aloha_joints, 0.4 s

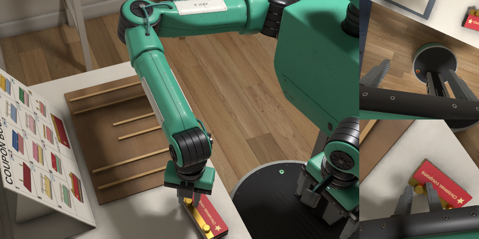R joints 100 15 -102 97 -81 80 -144, 541 18 44, 0 -1 -100, -70 71 0, 27. L joints 110 63 -79 127 -64 107 -111, 401 280 233, 0 0 -100, 0 -100 0, 110. Torso joints 554. Base. Camera 905 539 1059, -36 -56 -75, -84 54 0
[1.928, 1.108, -1.377, 2.223, -1.118, 1.868, -1.941, 1.00, 1.752, 0.268, -1.787, 1.701, -1.419, 1.390, -2.517, 0.24, 0.554, 0.000, 0.000, 0.000]

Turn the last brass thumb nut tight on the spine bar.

[1.928, 1.107, -1.377, 2.223, -1.118, 1.868, -1.941, 1.00, 1.753, 0.269, -1.787, 1.701, -1.417, 1.390, -2.511, 0.00, 0.554, 0.000, 0.000, 0.000]
